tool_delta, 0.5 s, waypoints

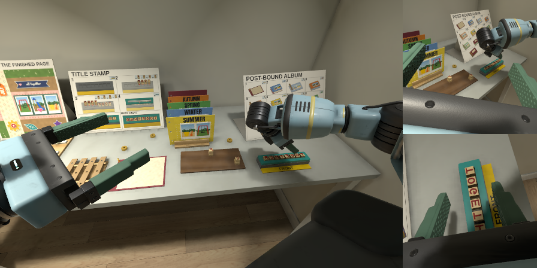R 335 424 450, 74 66 8, 11 0 -99, 56. L -131 168 194, 65 7 76, 75 9 -65, 110. Base. Camera 1328, 0 64 77, 100 0 0

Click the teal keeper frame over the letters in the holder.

R505500496500500500500 L500500500 B500500500
